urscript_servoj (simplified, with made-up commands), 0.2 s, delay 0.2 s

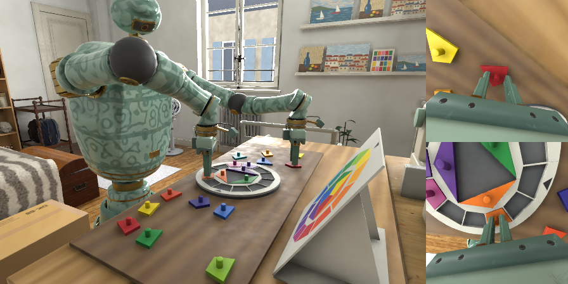R joints 110 19 -116 112 111 -77 94, 415 -53 839, 0 1 -100, 33 -95 0, 11. L joints 75 17 -50 57 94 -122 -91, 639 196 834, 1 -1 -100, 32 -95 1, 32. Torso joints 254. Base. Camera 782 -724 1143, -44 86 -26, 89 46 -1
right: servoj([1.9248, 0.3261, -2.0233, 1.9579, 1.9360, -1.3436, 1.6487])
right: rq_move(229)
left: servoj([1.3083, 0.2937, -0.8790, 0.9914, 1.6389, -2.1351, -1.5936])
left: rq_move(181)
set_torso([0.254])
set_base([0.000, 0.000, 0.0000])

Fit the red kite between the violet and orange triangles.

right: servoj([1.9237, 0.3234, -2.0231, 1.9560, 1.9361, -1.3434, 1.6496])
right: rq_move(181)
left: servoj([1.3075, 0.2948, -0.8791, 0.9940, 1.6404, -2.1366, -1.5915])
left: rq_move(255)
set_base([0.000, 0.000, 0.0001])
